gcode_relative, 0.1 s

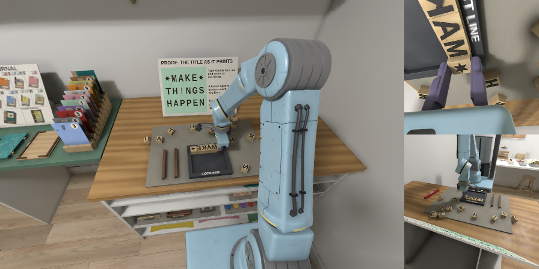R 502 40 49, 0 0 -100, 100 0 0, 29. Camera 20 175 620, 68 -8 -72, -12 -99 0

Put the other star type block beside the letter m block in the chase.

G91 G1 X1.5 Y-0.2 Z-2.2 A0.0 B0.0 C0.0 S0.0
